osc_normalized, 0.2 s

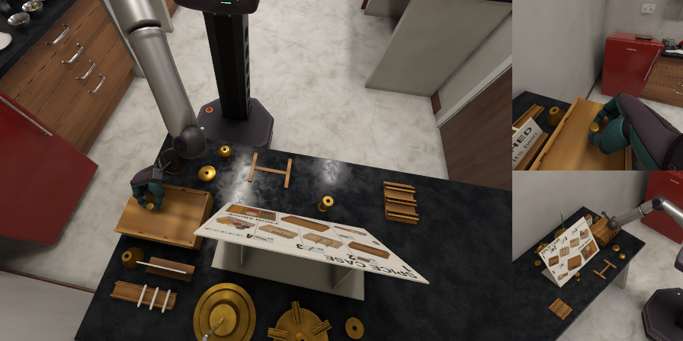R 760 5 89, 54 -1 -84, -1 -100 1, 8, tips 16 30 124, 16 61 125, 7 46 62, -10 43 56, -22 42 51. Base. Camera 894 329 699, -44 -9 -90, -20 98 0

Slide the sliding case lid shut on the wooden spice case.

[-0.001, 0.003, -0.001, 0.000, 0.000, 0.000, 1.00, -0.011, -0.047, 0.017, -0.011, 0.048, 0.022, 0.000, 0.000, 0.000, 0.000, 0.000, 0.000, 0.000, 0.000, 0.000, 0.000, 0.000, 0.000]
